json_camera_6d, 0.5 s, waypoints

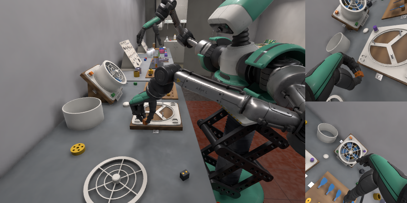R -15 -322 854, 1 90 43, -99 6 -9, 96, tips 15 -12 123, 21 106 124, 4 106 125, -13 107 122, -28 104 102. L -26 65 575, 1 90 45, 77 28 -57, 11, tips 15 -34 124, 24 -59 125, 6 -60 125, -10 -43 56, -22 -41 51. Camera 1237, -1 -90 -43
{"right": {"position": [-0.015, -0.322, 0.854], "rotation": [0.108, 0.431, -0.896, -0.994, 0.060, -0.091], "gripper": 0.096, "thumb": [0.015, -0.012, 0.123], "index": [0.021, 0.106, 0.124], "middle": [0.004, 0.106, 0.125], "ring": [-0.013, 0.107, 0.122], "little": [-0.028, 0.104, 0.102]}, "left": {"position": [-0.026, 0.065, 0.575], "rotation": [0.639, -0.346, 0.687, 0.769, 0.281, -0.574], "gripper": 0.011, "thumb": [0.015, -0.034, 0.124], "index": [0.024, -0.059, 0.125], "middle": [0.006, -0.060, 0.125], "ring": [-0.010, -0.043, 0.056], "little": [-0.022, -0.041, 0.051]}}

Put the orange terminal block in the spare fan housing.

{"right": {"position": [-0.015, -0.322, 0.854], "rotation": [0.108, 0.430, -0.896, -0.994, 0.060, -0.090], "gripper": 0.096, "thumb": [0.015, -0.012, 0.123], "index": [0.021, 0.106, 0.124], "middle": [0.004, 0.106, 0.125], "ring": [-0.013, 0.107, 0.122], "little": [-0.028, 0.104, 0.102]}, "left": {"position": [-0.060, 0.038, 0.631], "rotation": [0.125, -0.423, 0.897, 0.992, 0.081, -0.100], "gripper": 0.000, "thumb": [0.016, -0.053, 0.117], "index": [0.022, -0.050, 0.121], "middle": [0.006, -0.051, 0.121], "ring": [-0.010, -0.043, 0.056], "little": [-0.021, -0.041, 0.052]}}
